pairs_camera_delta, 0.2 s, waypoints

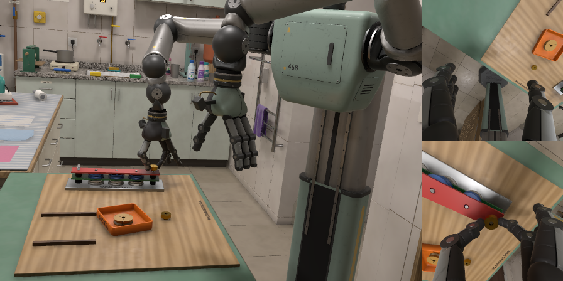R -182 77 1449, -9 97 24, 72 -11 68, 22, tips 0 -23 145, 23 78 145, 0 16 146, -23 87 142. L 21 27 991, -8 97 24, -70 -23 67, 126, tips 0 76 145, 23 -74 147, 0 -74 147, -23 -74 147. Base. Camera 527, 9 -97 -24

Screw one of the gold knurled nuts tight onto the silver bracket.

R: position x=-1 y=+0 z=+1 rotation rx=-2.4 ry=+27.1 rz=+6.7 grip=-15 thumb thumb_x=+0 thumb_y=+11 thumb_z=-4 index index_x=+0 index_y=+0 index_z=+0 middle middle_x=+0 middle_y=-14 middle_z=-5 ring ring_x=+0 ring_y=+3 ring_z=-2 | L: position x=+0 y=+0 z=+0 rotation rx=+0.0 ry=+0.0 rz=+0.1 | base forward=+0 left=+0 turn_left=+0.0
